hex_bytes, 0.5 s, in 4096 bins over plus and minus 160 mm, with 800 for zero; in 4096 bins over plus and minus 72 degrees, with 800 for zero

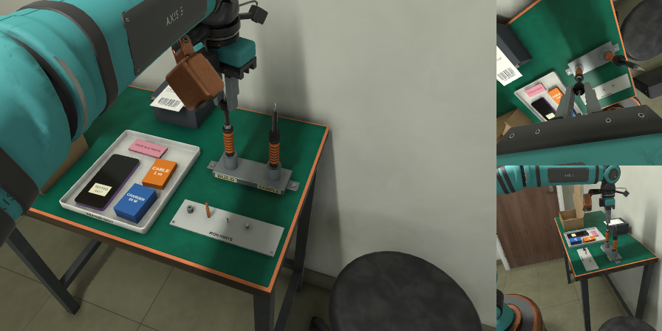R -55 397 565, 1 100 0, 82 0 -57, 20. Camera 582, -2 71 71, 100 3 0

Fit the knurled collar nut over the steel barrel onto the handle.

7EC7FF9AB805840801DF1
